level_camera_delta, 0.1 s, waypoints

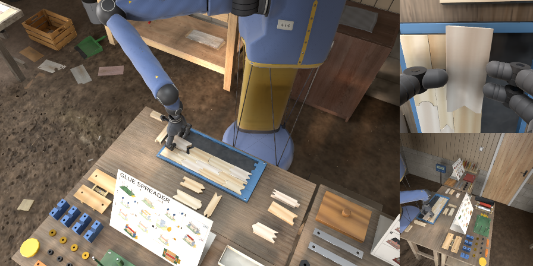R -119 1274 865, 0 100 0, 56 0 83, 44, tips 0 -34 159, 15 33 160, -15 33 160. Base. Camera 1326, -1 81 58, 100 1 0

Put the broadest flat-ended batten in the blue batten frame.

R502501502500495500486t500507498i500494498m500494498 B500500500
